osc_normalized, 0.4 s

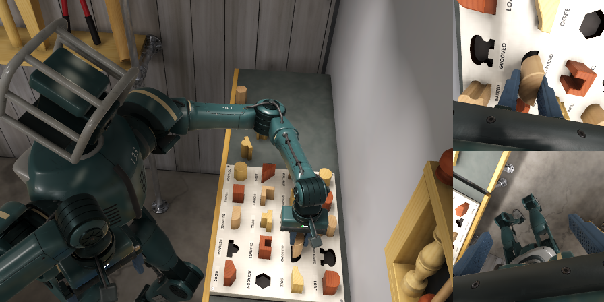R 290 -218 368, 0 0 -100, -35 -94 0, 110. L 504 207 96, 0 0 -100, -90 -43 0, 24. Base. Camera 649 -426 1124, -34 58 -74, 86 51 1

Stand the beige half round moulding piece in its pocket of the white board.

[0.000, 0.000, 0.000, 0.000, 0.000, 0.000, -1.00, 0.001, -0.005, -0.067, 0.002, 0.004, -0.007, 0.80, 0.000, 0.000, 0.000]
